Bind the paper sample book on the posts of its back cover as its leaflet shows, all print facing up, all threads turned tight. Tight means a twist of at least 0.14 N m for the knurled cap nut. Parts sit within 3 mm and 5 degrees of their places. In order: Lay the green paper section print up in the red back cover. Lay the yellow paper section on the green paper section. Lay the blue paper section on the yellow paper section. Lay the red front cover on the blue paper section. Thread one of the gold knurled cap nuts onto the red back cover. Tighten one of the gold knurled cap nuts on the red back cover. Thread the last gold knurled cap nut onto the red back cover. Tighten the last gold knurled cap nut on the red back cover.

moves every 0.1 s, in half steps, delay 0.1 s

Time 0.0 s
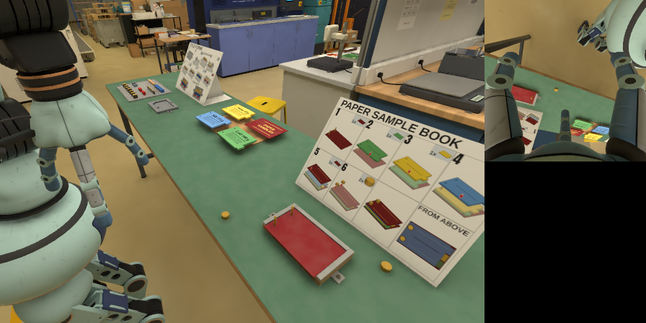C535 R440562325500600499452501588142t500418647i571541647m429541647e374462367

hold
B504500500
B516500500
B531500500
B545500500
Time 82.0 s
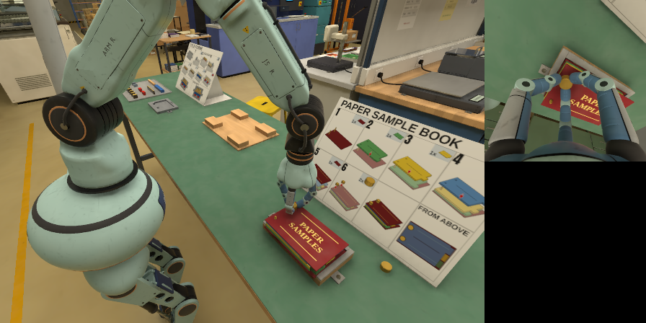C535 R529615365500600501549501413016t500484646i515508646m486508646e473488376

R501498498500620500500
R501498498500618500500
R501498498500620500500
R500498500500620500500t500511495i488494494
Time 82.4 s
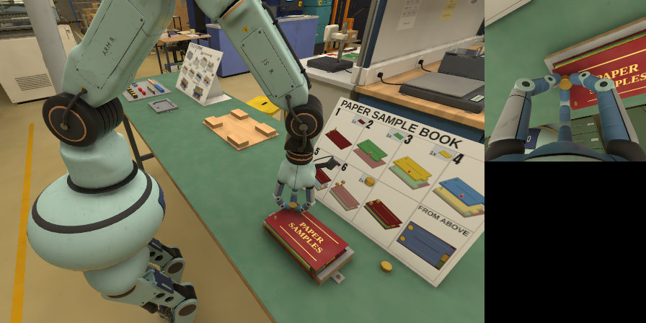C535 R529615365501600500473501404016t500484646i514508646m486507646e472488376

R500498500500622500500
R498500499499614502500t500508497i491495496m510494495
R498500499499592502500t500503499i497498499m503498499
R500498500500560500500t500499500i501501500m499500500
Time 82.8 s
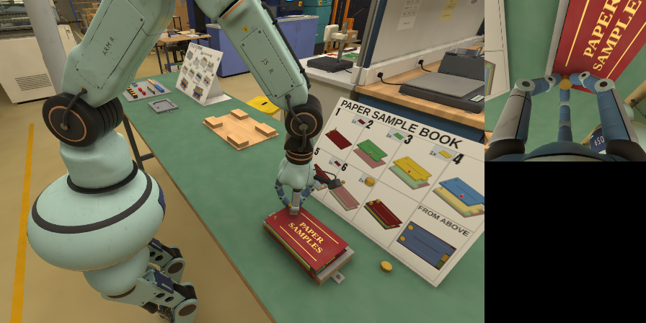C535 R529615365501600500404501471016t500484646i514508646m485508647e472488376

R500498500500532500500t500497500i502502500m497501500
Rt500495499i504503499m496502499
R500500500500502500500t500494500i505503500m495503499
Ri503502500
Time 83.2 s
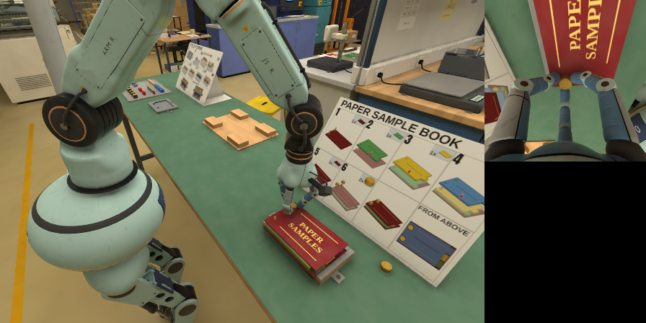C535 R529615365501600499400501499023t500481646i516510646m483509647e472488376

R500500500500494500500m498502500
R500498500500466500500i501500500
R500498500500434500500
R500498500500408500500
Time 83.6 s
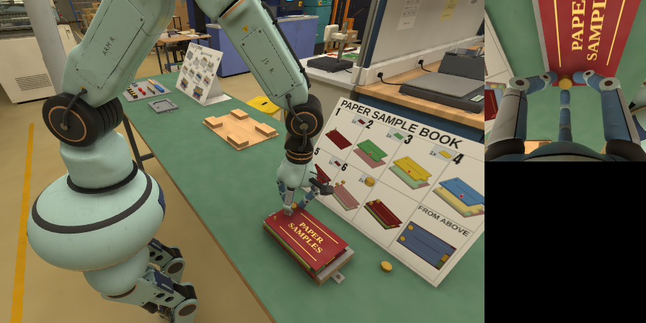C535 R529615365501600499401501488031t500477647i520512646m479512646e472488376

R500498500501390498500
R500500500501384498500
R501500498500380500500
R501500498500380500500
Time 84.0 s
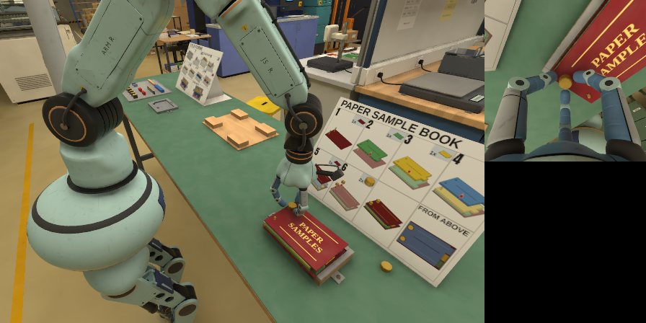C535 R529615365501600500437501423031t500477647i520511646m479512646e472487376

R500500500501378498500
R499500502501380498500
R500500500500380500500
R500500500500382500500
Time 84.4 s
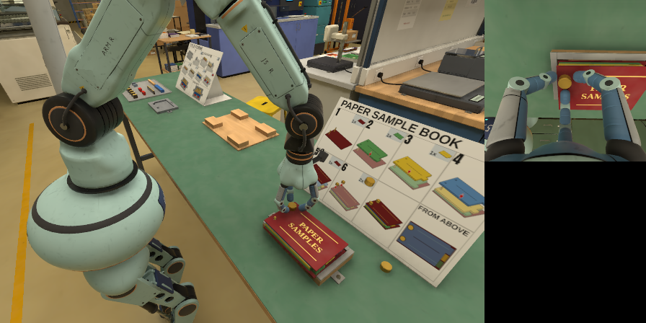C535 R529615365501600501522501402031t500477647i520511646m479512646e472488376

R500500500500380500500
R500500500500380500500
R500500500500380500500
R500500500500380500500
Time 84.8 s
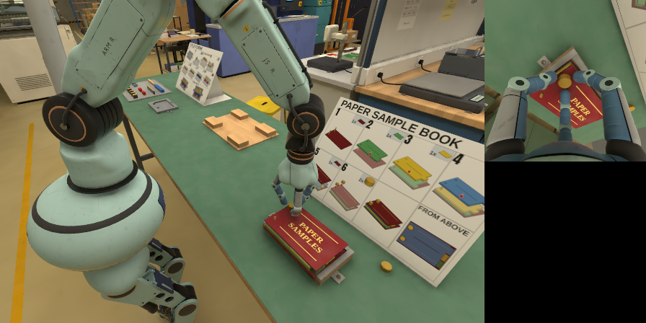C535 R529615365500600501584501446031t500477647i520511646m479512646e473488376

R500500500500382500500
R500500500500380500500
R500500500501380498500
R500500500501380498500
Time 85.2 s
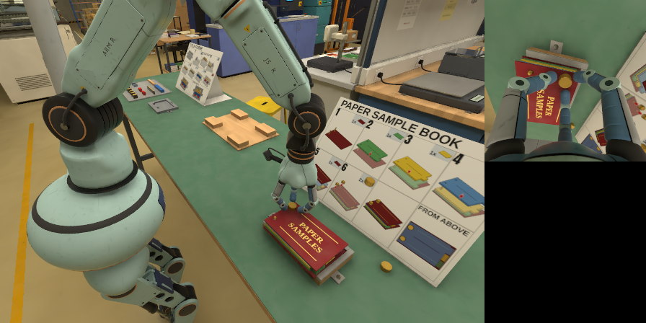C535 R529615365499600500591501542031t500477647i520511646m479512646e473488376

R500500500500382500500
R500502500500380500500
R500502500500382500500
R500502500500378500500
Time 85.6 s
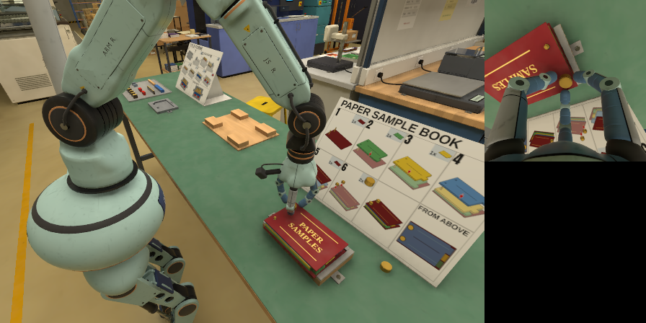C535 R529615365499600500535501594031t500477647i520511646m479512646e473488376

R500500500501382498500
R500500500501380498500
R500500500498386499500t500505500i497498500m504498500
R499500502498410499500
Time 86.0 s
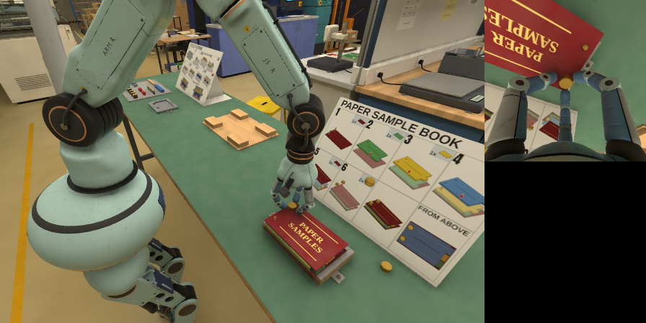C535 R529615365500600499438500579031t500477647i520511646m479512646e473488376

R500500500500436500500t500505500i497498500
R500500500500468500500t500505500i496498500m504498500
Rt500505500m504498500
R500500500t500505500i496498500m504498500
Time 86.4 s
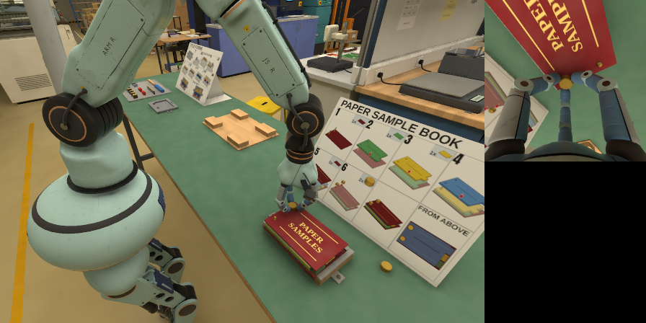C535 R529615365500600499408501540022t500482647i517509646m483510646e473488377

Rt500501499i499500500m500499500
R500500500500506500500t500505497i495497497m505496497
R500500500500534500500t500509495i490494494m511493494
R500500500500566500500t500512494i487492492m514492492
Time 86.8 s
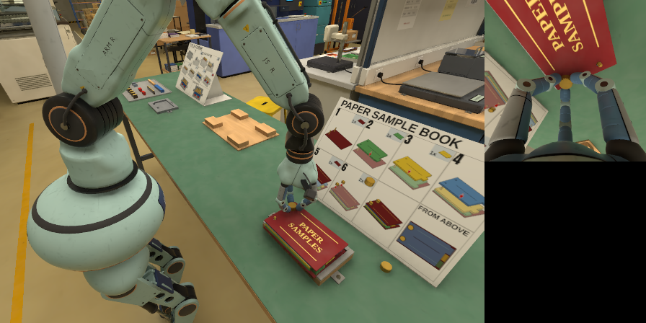C535 R529615365500600499409501541018t500484647i516509646m485509647e472488377

R500500500500592500500t500511495i487493494m513492493
R500500500500610500500m512492493
R500500500500618500500i487494494
R500500500502620501500
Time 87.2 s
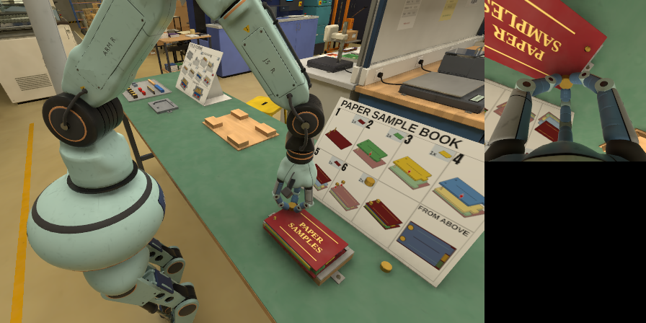C535 R529615365500600499451501587016t500485646i515508646m486509646e473488377

R500500500502622501500
R500500500499620502500
R502500501499620502500
R502500501500620500500
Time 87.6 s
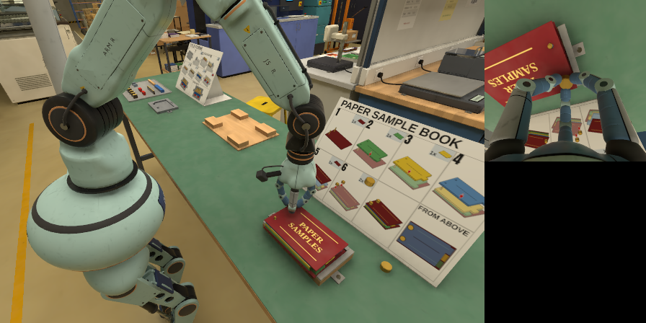C535 R529615365499600499537501593016t500485646i515508646m486509646e473488376

R500500500500618500500
R500500500500620500500
R500500500500620500500
R500500500500618500500
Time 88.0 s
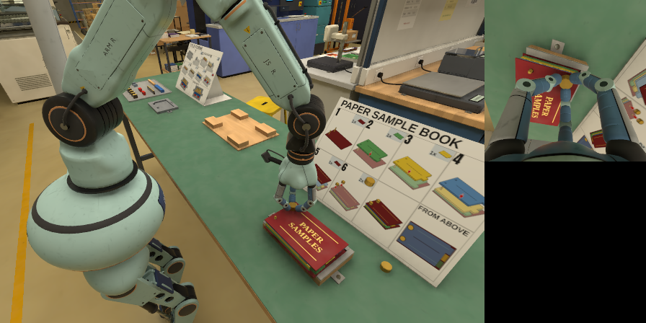C535 R529615365499600500596501528016t500485646i515508646m486509646e473488376

R500500500501620503500
R501500498501622503500
R501500498500620500500
R500500500498620499500
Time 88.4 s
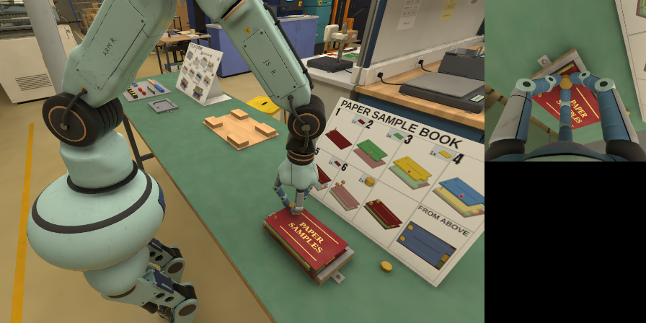C535 R529615365499600501582501443016t500485646i515508646m486509646e473488376

R500500500500618500500
R501500498500618500500
R499500497499620502500i487495493m511492494
R498500499499620502500
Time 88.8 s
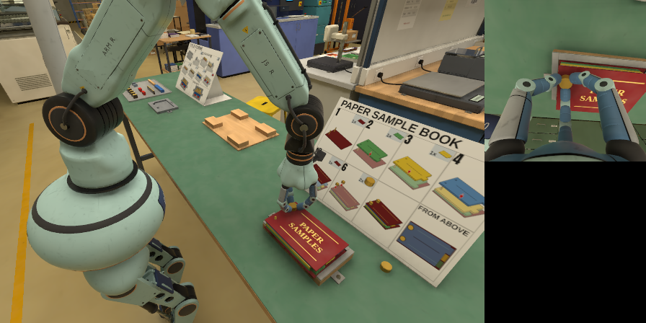C535 R529615365501600501508501400016t500484646i515507646m486508646e473488376

R500500500500620500500
R501500498500622500500
R501500498500620500500
R500500500499614502500t500508496i491495495m509494495
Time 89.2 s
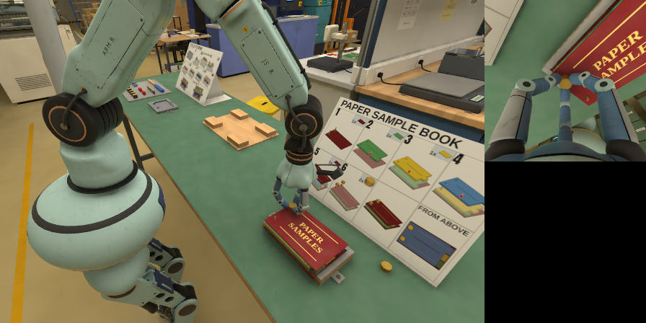C535 R529615365501600500426501432016t500485646i514508645m485508646e473488376

R500500500499592502500t500503499i497498499m503498499
R500500500500562500500t500499500i501500500m499501500
R500500500500532500500t500497500i503502500m498502500
Rt500495500i504503500m496502500
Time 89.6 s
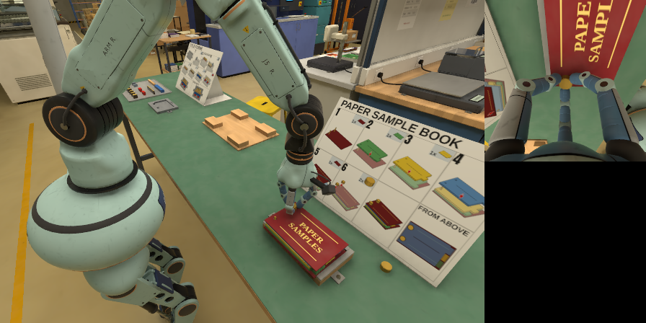C535 R529615365501600500400501493018t500484647i515508646m485509647e473488376

R500500500500502500500t500493500i505504500m495503500
Rt500495500i503502501m496502500
R500500500500494500500m498501500
R500500500500466500500
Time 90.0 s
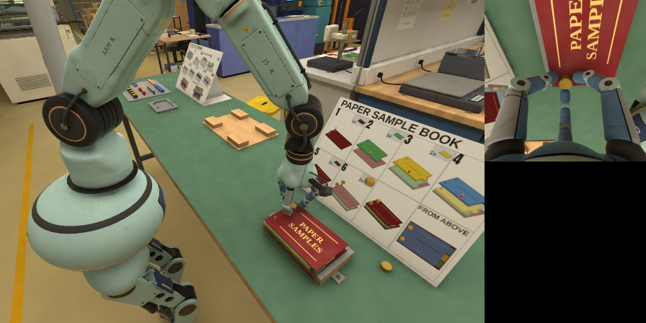C535 R529615365501600500400501498030t500477647i520512646m480511646e472488376

R500498500500436500500
R500498500500408500500
R500498500500390500500
R500500500501384498500
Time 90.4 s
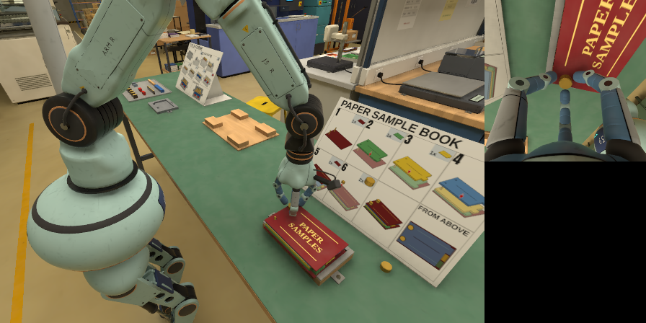C535 R529615365501600500410501456031t500476647i520512647m480512646e472488376

R500500500501386498500
R498500499501384498500
R500500500500382500500
R500500500500384500500
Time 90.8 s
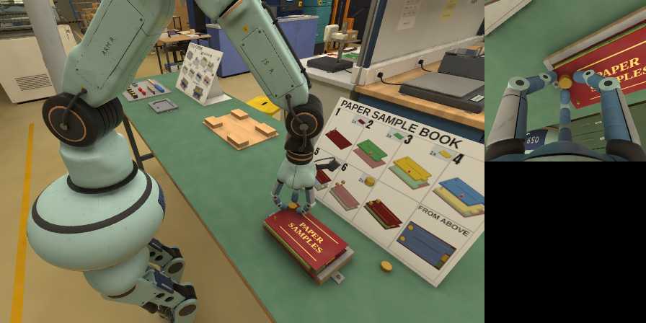C535 R529615365501600501464501407031t500476647i520512647m480512646e472488376

R500500500501386498500
R500500500501386498500
R500500500500386500500
R500500500500384500500
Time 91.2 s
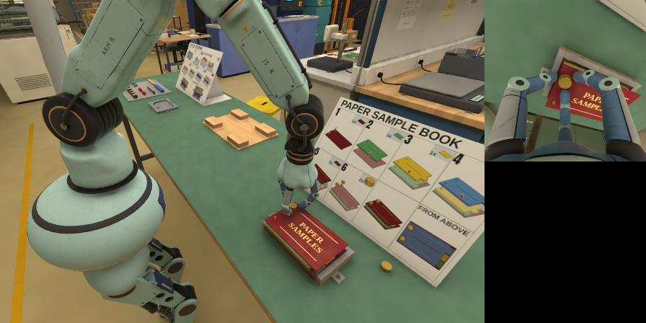C535 R529615365500600501557501418031t500476647i520512647m480512646e472488376

R500500500500384500500
R500500500500384500500
R500500500500386500500
R500502500501386498500
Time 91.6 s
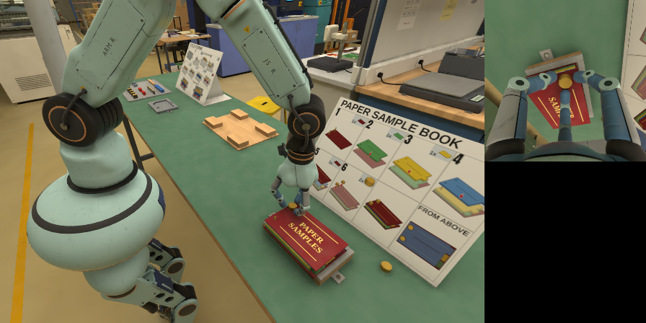C535 R529615365499600501600501491031t500476647i520512647m480512646e473488376

R500502500501384498500
R500500500500382500500
R500500500500386500500
R500502500500384500500
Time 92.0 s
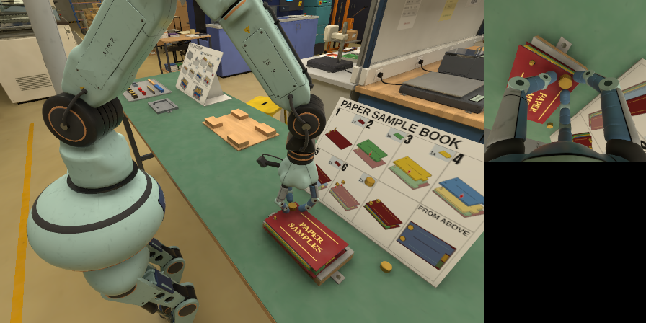C535 R529615365499600500572501570031t500476647i520512647m480512646e473488376

R500502500500390500500t500505500i496497500m504498500
R500500500501414498500
R500500500501438498500t500505500i496497500m504498500
R500500500498468499500t500505500i495498500m504498500
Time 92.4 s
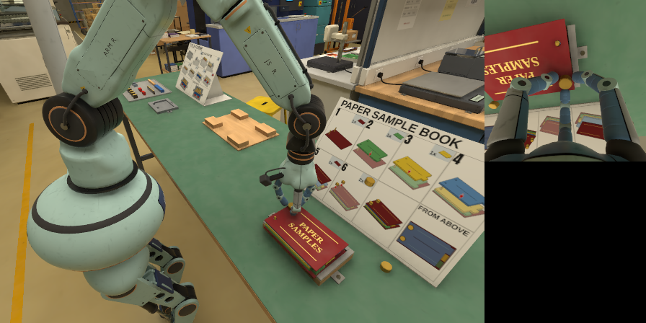C535 R529615365499600499508501600027t500479647i518511647m481511647e473488376

Rt500505500i495498500m504498500
Rt500505500i499500500m504498500
Rt500502499i497498499m501499499
R500500500500506500500t500510494i486492492m512493493
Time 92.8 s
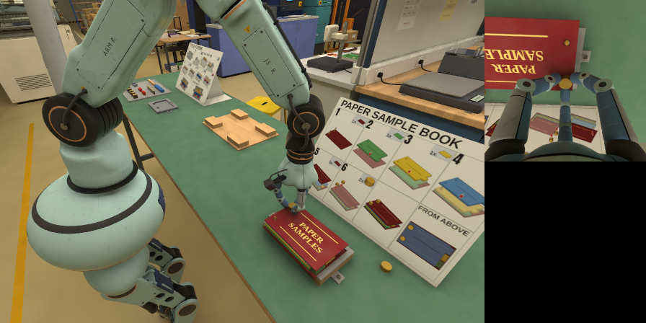C535 R529615365500600499487501599018t500484648i515509648m485509647e473488377

R500500500502534501500t500517490i477487485m521488486
R500500500502566501500t500518490i477487485m521488486
R500500500500592500500t500517491
R500498500499606502500t500518491i477487485m521487486
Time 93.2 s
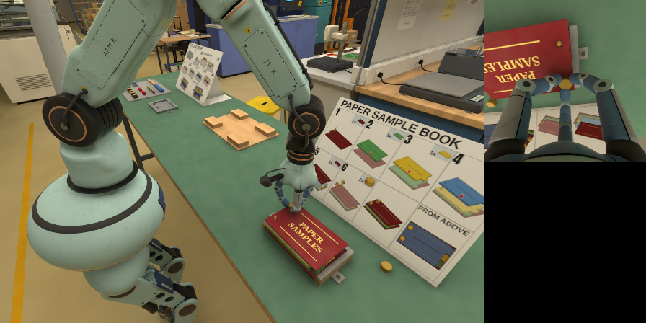C535 R529616365499600500512500599015t500485646i514508646m486508646e473488376

R500498500499614502500t500520489i474485482m524485484
R500500500500614500500t500522487i472484479m526484481
R500498500500614500500t500523487i470483478m527483480
R500498500500616500500t500523486
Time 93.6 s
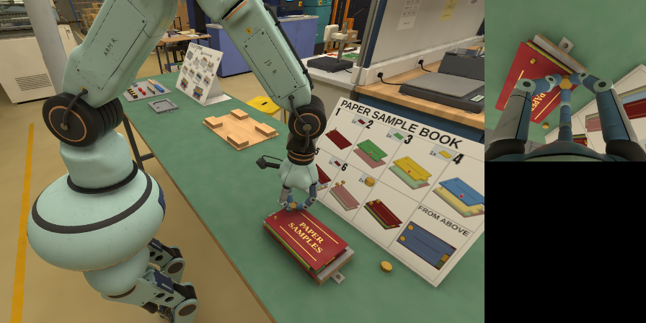C535 R529616365499600500581501558015t500485646i514508646m487508646e473488376

R500498500500618500500i470484478
R500498500499614502500
R500498500499614502500
R500500500500614500500
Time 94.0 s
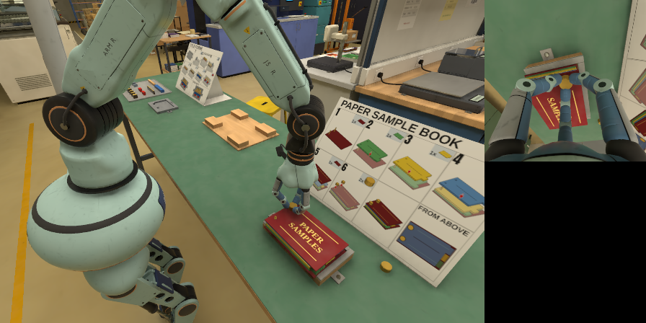C535 R529615365499600501597501475015t500485646i514508646m487508646e473488376

R500500500500616500500
R499500497500616500500
R499502497500614500500
R500504500500616500500
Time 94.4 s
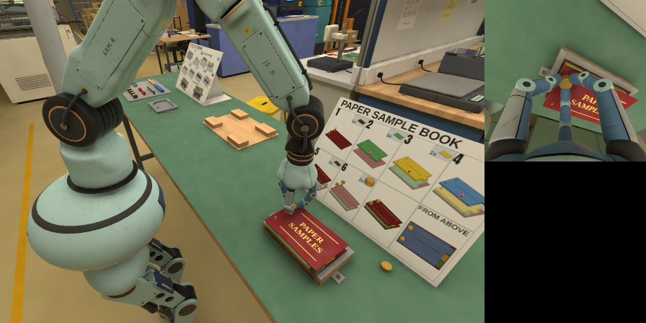C535 R529616365500600501544501410015t500485646i514507646m487508645e473488376

R500504500499614502500
R501506498499612502500
R501506498500602500500i468488478m524481481
R501506498500588500500
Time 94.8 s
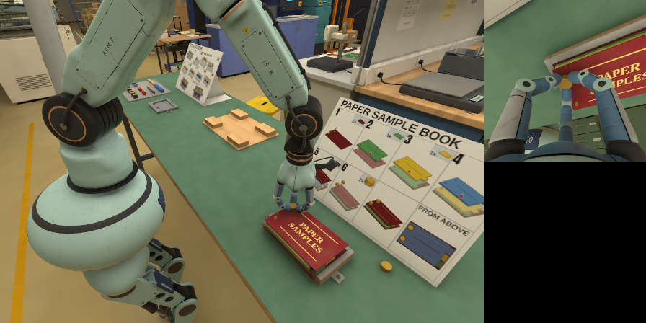C535 R529616365501600500461501408015t500485646i515505646m488510645e473488376

R499506497501574503500
R499506497501560503500i467490478m523478480
R498506499500548500500i468493479m522476480
R498504499500536500500i467495480m521474480
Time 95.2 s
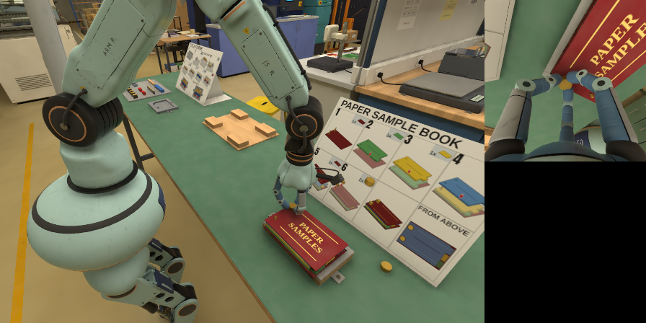C535 R530616365501600500418501443015t500485646i515502645m490513645e473488376

R498504499499526502500i467496480m520472480
R498504499499518502500
Rt501523487i466497480m519470480
hold
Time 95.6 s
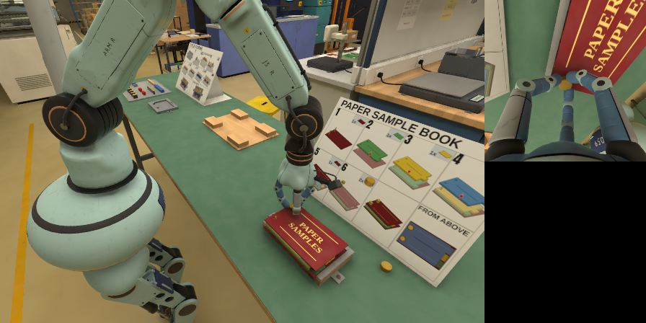C535 R530616365501600500407501462015t500485646i515502645m490513645e473488376

Rt501523486i466498479m519469479
hold
Rt501523486i466498480m519469478
hold
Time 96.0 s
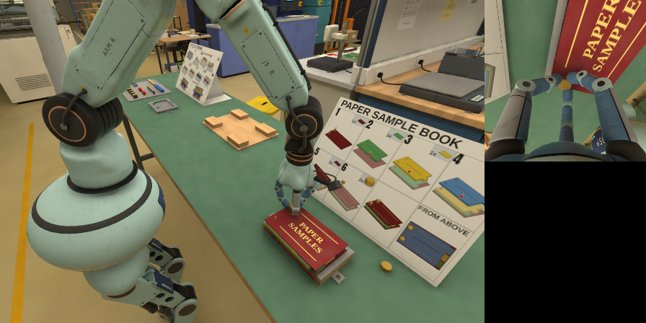C535 R530616364501600500407501463014t500485646i514504645m488512646e473488376

hold
hold
Rt501523486i469496481
hold
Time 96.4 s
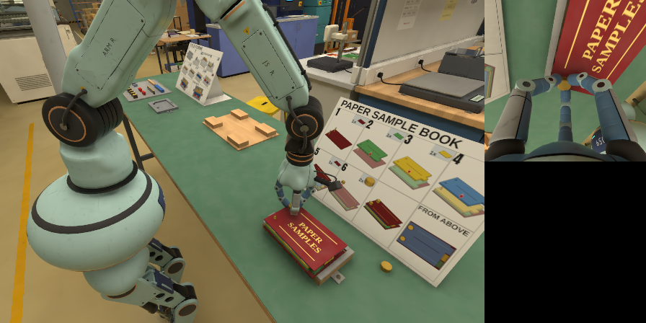C535 R530616364501600500407501463014t500485646i511506645m485509646e473488376

hold
hold
R498502504500492500500t501518490i478493486m522479483
R498500504500486500500t500506497i492499496m507492496
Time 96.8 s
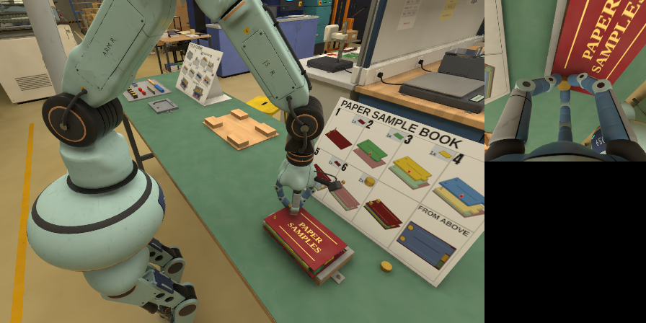C535 R530616364501600500407501463014t500485646i511507645m484509646e473488376

R498498504500484500500t500499500i501500500m500501500
R498496504500484500500t500497500i503502500m498502500
R499496502500486500500t500496500i504502500m496502500
R499496502500490500500t500494500i507504500m495503500
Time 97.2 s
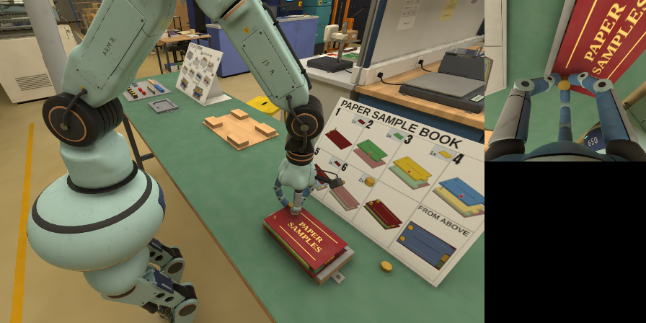C535 R529615365501600500412501453019t500482647i513507646m483510647e473488376

R500498500500494500500i507504501m497501500
Ri504503501m499500500
hold
Rm501500500
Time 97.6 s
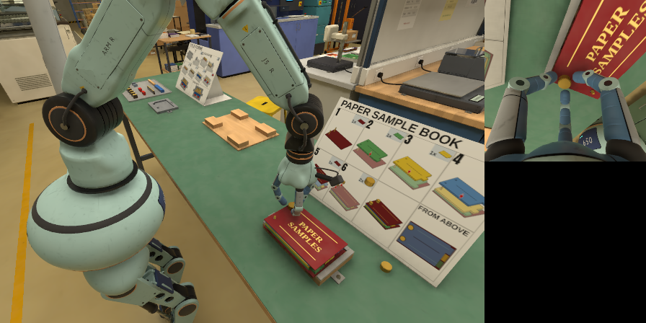C535 R529615365501600500414501449030t500477647i519511646m479512646e472488376

hold
R499502502
Rt500505500i496497500m504498500
hold
Rt500505500i496497500m504498500
Rt500505500i495497500m504498500
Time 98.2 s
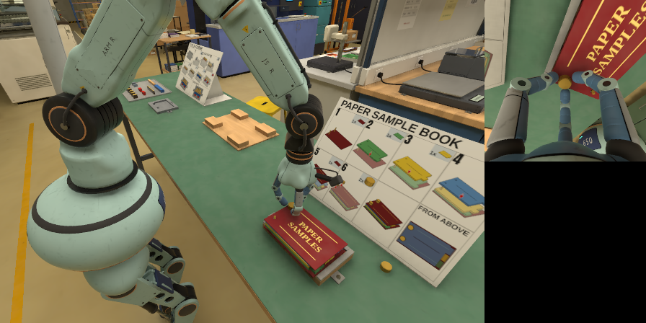C535 R529615365501600500414501449025t500480647i518510647m482511647e472488376

Rt500505500m504498500
Rt500500499i495498500m504497500
Rt500504498i495497498m504497498
Rt500511494i486492492m513492492
Rt500519491i479488485m521488486
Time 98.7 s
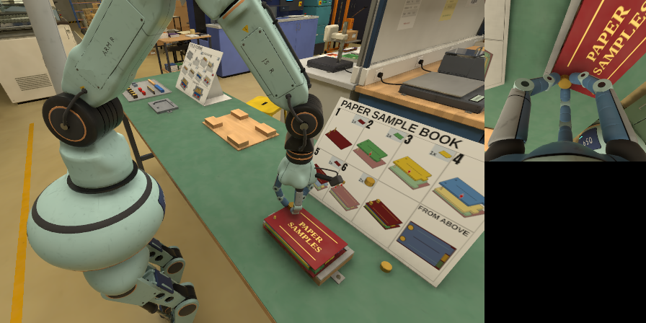C535 R529615365501600500414501449018t500483647i514508647m485509647e472488376

Rt500520489i477487483m523486484
R500500500500502500500t500519490
R500500500500518500500i477488485
R500500500500532500500
R500500500500530500500t500516492i480490488m519487488
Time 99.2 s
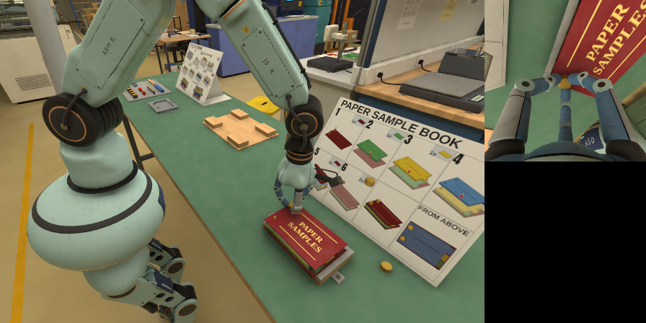C535 R529615365501600500413501451015t500484646i513506646m486509646e473488376

R499498502500522500500t500513494i483493491m514488491
R499498502500516500500i483494491m514487491
R500500500500510500500i482495491m513486491
R500500500500508500500t500515493i479494489m515484489
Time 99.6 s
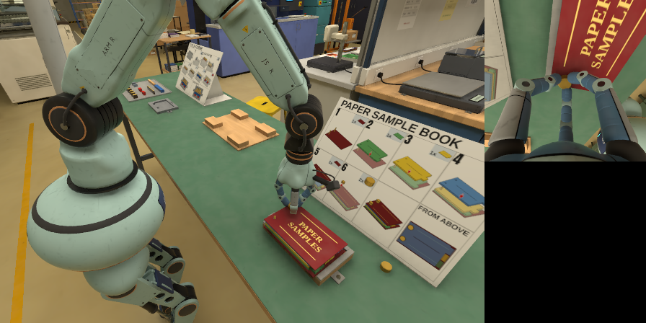C535 R529615365501600500405501469016t500484646i514505646m487511646e472488376

R500500500500506500500t500517492i477493487m517482487
Rt500519490i475492484m519481485
Ri475493485
Rm519480485
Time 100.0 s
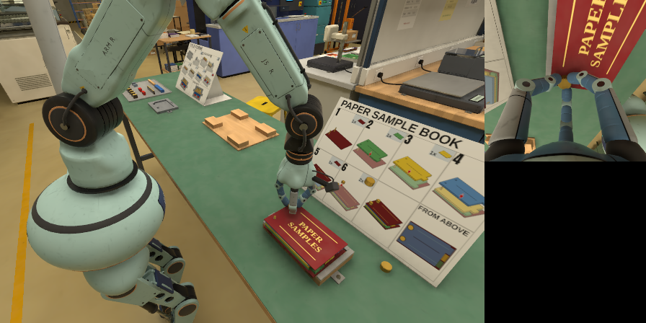C535 R529615365501600500403501474015t500484646i513504646m487511646e472488376

Ri475494485
Rt500514493i481495489m515484489
Rt500505498i493498497m505494497
Rt500499500i501500500m499501500
Rt500497500i502502500m497501500
Rt500495500i504503500m496502500
Rt500494500i506506500m493501500
Ri505506500m495500500
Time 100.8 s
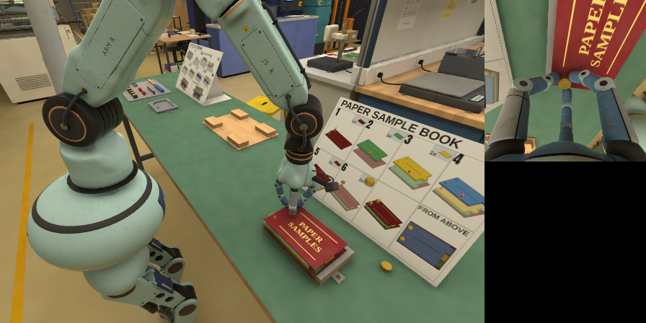C535 R529615365501600500403501474023t500480647i517506646m484513646e472488376

Ri503504500
Ri500502500m499499500
hold
hold
R499498502500468500500
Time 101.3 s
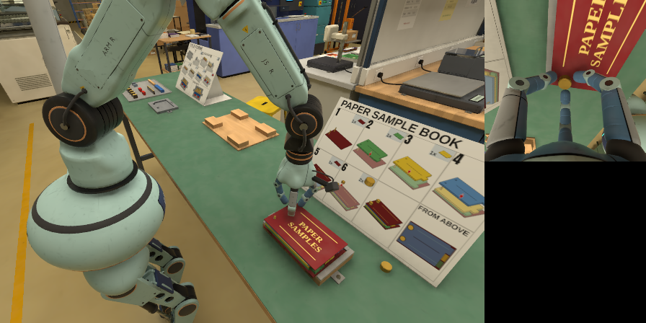C535 R529615365501600500403501474031t500476647i520512646m480512646e472488376

R499496502498436499500
R500498500498422499500
R500500500500422500500t500505500i497498500m504498500
R502502501502434501500
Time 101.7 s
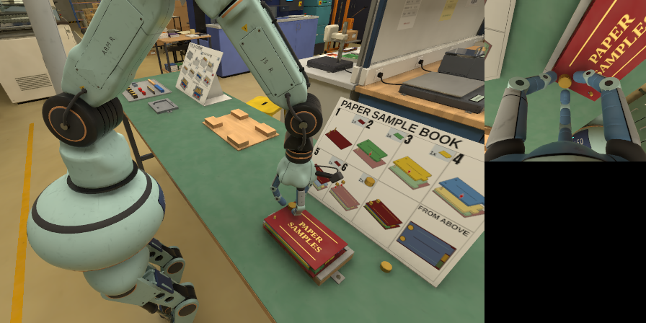C535 R529615365501600499425500434031t500476647i520512646m480512646e472487377

R502502501500448500500t500505500i496498500
R500502500500470500500t500505500i496498500m504498500
Rt500505500i496498500m504498500
Rt500505500i496498500m504498500
